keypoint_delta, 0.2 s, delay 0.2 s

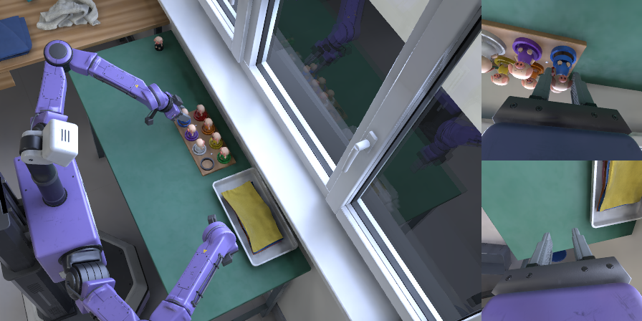R 109 1538 527, 12 99 7, 87 -14 47, 40. L -46 1603 1116, 50 82 27, -47 -1 88, 39. Base. Camera 2410, 9 86 50, 99 -11 0

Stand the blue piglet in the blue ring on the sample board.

R500500500 L500506501502501496498501504 B500500500
